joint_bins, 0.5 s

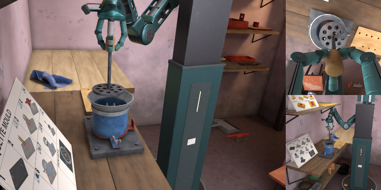R joints -114 43 106 28 -113 157, -157 422 340, -1 2 -100, 91 -41 -2, 25, tips 0 -20 151, 20 11 152, -17 10 152. Torso joints 754. Base. Camera -979 740 539, 80 -45 -39, -46 -89 8

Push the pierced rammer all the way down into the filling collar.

120 133 109 128 135 120 17 128 128 128 128 128 128 128 128 128 128 128 128 128
